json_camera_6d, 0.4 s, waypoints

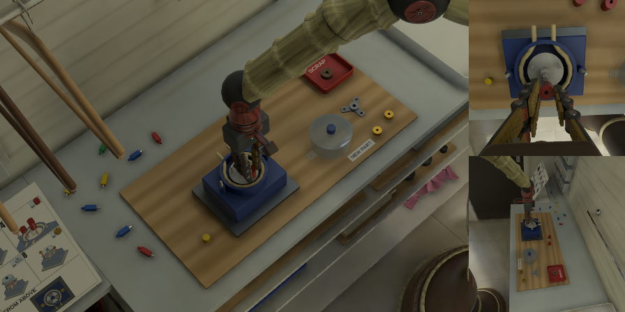R 36 24 1666, 7 54 84, 76 -57 30, 22. Camera 1563, -7 -54 -84
{"arm": {"position": [0.036, 0.024, 1.666], "rotation": [-0.645, -0.615, 0.452, 0.760, -0.575, 0.303], "gripper": 0.022}}

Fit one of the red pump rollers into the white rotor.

{"arm": {"position": [0.036, 0.030, 1.673], "rotation": [-0.645, -0.616, 0.451, 0.760, -0.575, 0.303], "gripper": 0.016}}
